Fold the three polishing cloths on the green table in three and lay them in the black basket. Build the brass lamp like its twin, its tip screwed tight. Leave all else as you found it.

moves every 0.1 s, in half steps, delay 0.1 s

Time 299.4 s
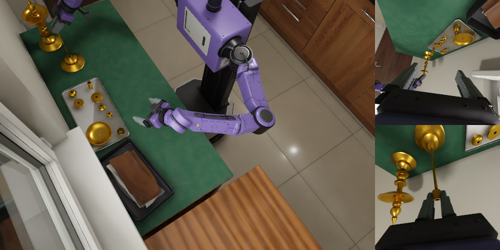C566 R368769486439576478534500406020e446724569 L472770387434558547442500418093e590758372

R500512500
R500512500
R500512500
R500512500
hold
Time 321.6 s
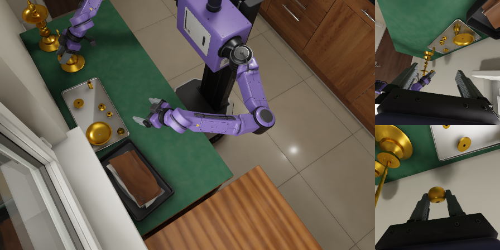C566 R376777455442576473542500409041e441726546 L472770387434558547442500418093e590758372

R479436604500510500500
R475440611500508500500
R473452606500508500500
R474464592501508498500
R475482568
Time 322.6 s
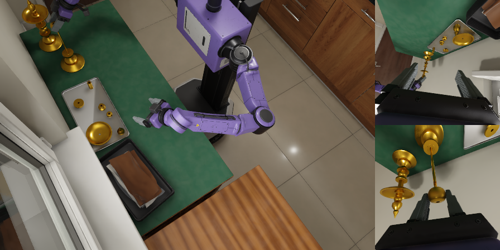C566 R368763486439576478534500406041e446724569 L472770387434558547442500418093e590758372

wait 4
R501498498
R501500498
R502502496
R501504498
R503506499
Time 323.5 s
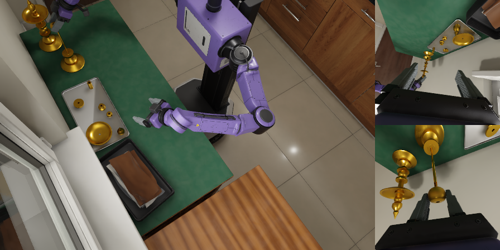C566 R368764486439576478534500406041e446724569 L472770387434558547442500418093e590758372

R502506501
R502508501
R502508501
R502508501
R502508501
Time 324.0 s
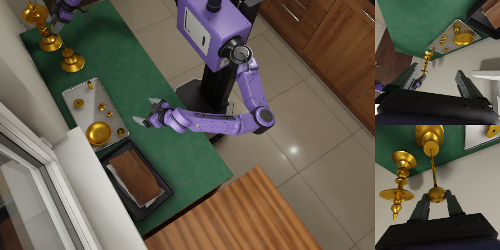C566 R368766486439576478534500406041e445725569 L472770387434558547442500418093e590758372

R500508500
R500508500
R500508500e496510500
R503510499
R503510499
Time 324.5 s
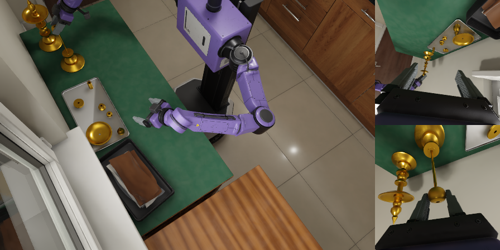C566 R368768486439576478534500406041e445725569 L472770387434558547442500418093e590758372

R502510501
R502512501
R502514501
R502512501
R502508501
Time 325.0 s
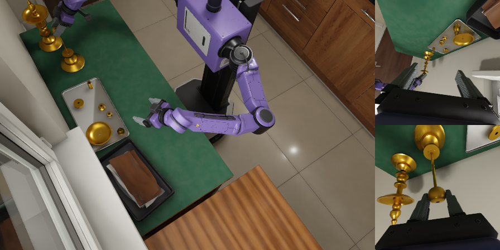C566 R368771486439576478534500406041e444727570 L472770387434558547442500418093e589758372

hold
hold
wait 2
R500508500
R500518500
R500536500
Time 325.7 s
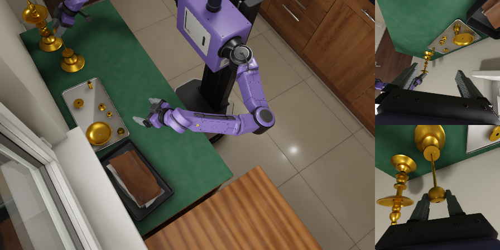C566 R368773486439576478534500406041e444728570 L472770387434558547442500418093e589758372

R502544501
R502552501
R503550499
R503550499
R503552499
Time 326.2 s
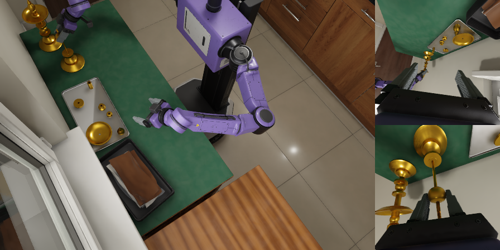C566 R368782486439576478534500406041e443730570 L472770387434558547442500418093e589758372

R502552501
R502552501
R502550501
R502552501
R502552501
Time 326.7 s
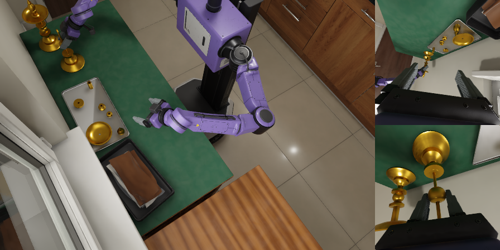C566 R368794486439576478534500406041e442734569 L472770387434558547442500418093e589758372

R502550501
R503540499
R502530501
R502516501
R502506501
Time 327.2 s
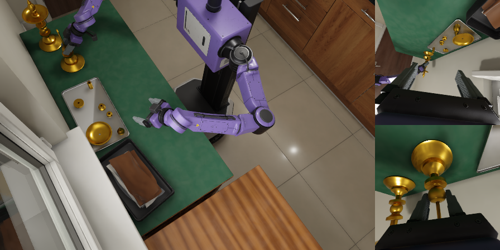C566 R368805486439576478534500406041e440737568 L472770387434558547442500418093e589758372

hold
hold
R500498500500500500513
hold
hold
hold
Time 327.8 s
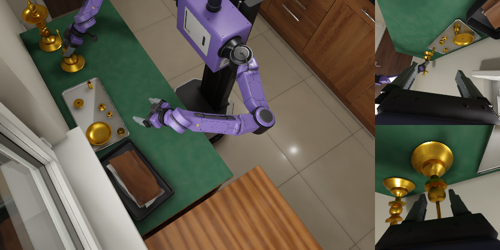C566 R368806486439576478534500406054e440737567 L472770387434558547442500418093e589758372

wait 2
R518490509
R536478517
R555466525e519496549
R562462524e521498550
R552466509501498498500
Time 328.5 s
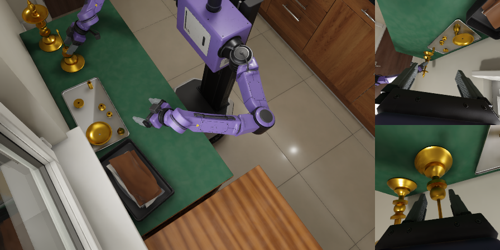C566 R373803488439576478534500406054e442736572 L472770387434558547442500418093e589758372

R539474487501496498503
R533484454501492498500
R536488424501490498500
R541490397500488500500
R543492380500490500500
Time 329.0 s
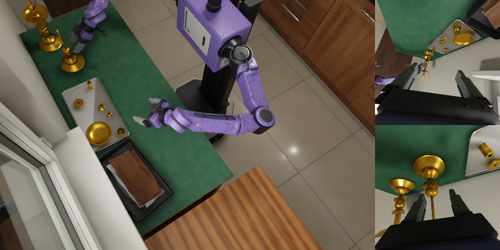C566 R382797483440577476537500407057e443734573 L472770387434558547442500418093e589758372

R544494374500488500500
R542496375498488499503e486488399
R532498384498488499500e488502408
R522504394498488499500
R511518399500488500500
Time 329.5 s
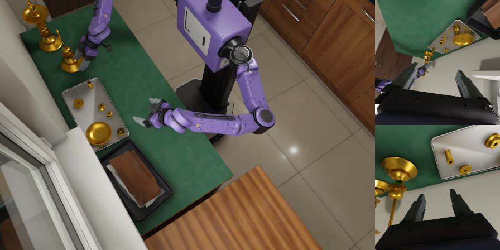C566 R391796457443577471545500411060e439730552 L472770387434558547442500418093e589758372

R500532398500488500500
R491546398499488502500
R486556402499488502500
R482560414497488501500
R482560427497488501500
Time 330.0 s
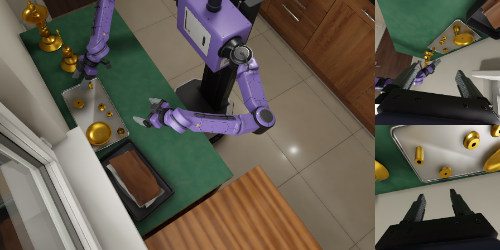C566 R391803434446577467552500415060e439736531 L472770387434558547442500418093e590758372

R482556452497490501500
R484552471499492502500
R485546485
R487544491
R489542494
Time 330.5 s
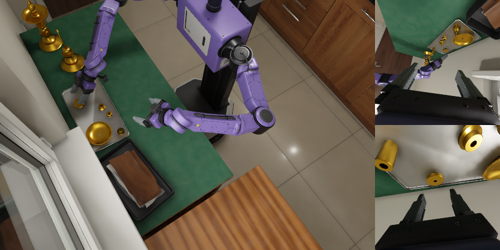C566 R388815423448577463558500419060e440746520 L472770387434558547442500418093e590758372

R491540495
R495538497
R496536498
R496530500
R498522499
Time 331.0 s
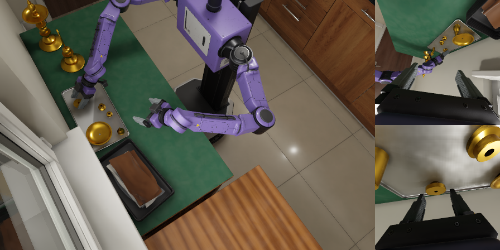C566 R386824422448577463558500419060e441752517 L472770387434558547442500418093e590758372

R500512500
hold
hold
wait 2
R499500502
R499500502500500500479
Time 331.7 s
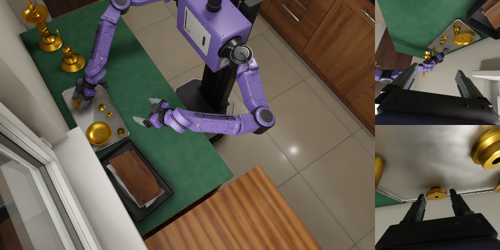C566 R386827422448577463558500419060e441754516 L472770387434558547442500418093e590758372

hold
R499500502
hold
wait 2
R500490500
R500478500
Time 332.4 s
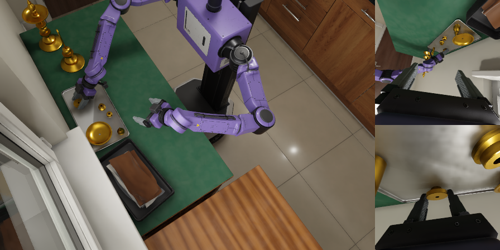C566 R386827422448577462558500419049e441754516 L472770387434558547442500418093e590758372

R500460500
R499448502
R501440503
R501436503
R501432503
